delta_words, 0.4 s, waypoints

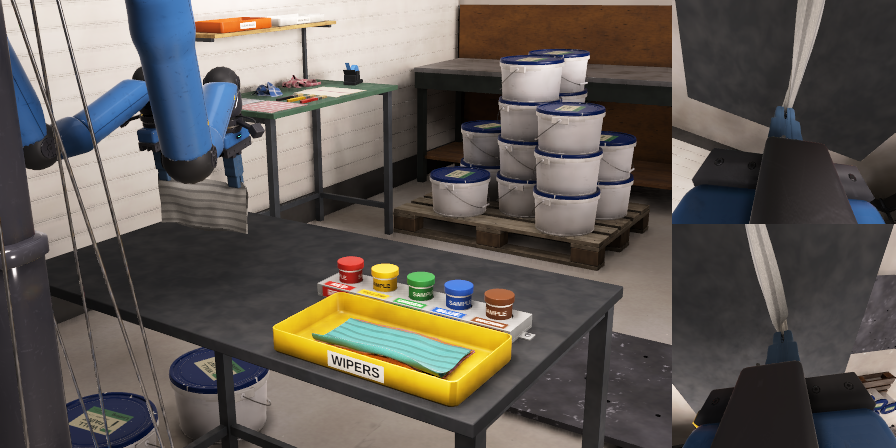R -238 458 1822, 5 99 13, 46 -14 88, 2. L -413 461 1915, 6 99 12, -46 14 -87, 2. Base. Camera 1485, -1 30 96, 100 3 0

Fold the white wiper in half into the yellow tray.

R right 10 up 10 near 33 tipaway 1 ccw 3 tipright 1 close 2 L right 5 up 10 near 43 tipaway 1 ccw 3 tipright 1 close 2 B500500500
